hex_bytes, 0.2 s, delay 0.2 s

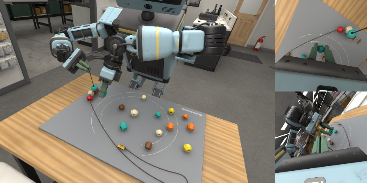R -188 313 605, 75 -1 -66, -51 64 -58, 4. L -102 367 510, -26 96 -10, 7 12 99, 23. Base. Camera 475, 6 56 83, 99 -11 0

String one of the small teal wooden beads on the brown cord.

7D77CD812800800800FFF9508AE6DE8489F05CCFEE800800800
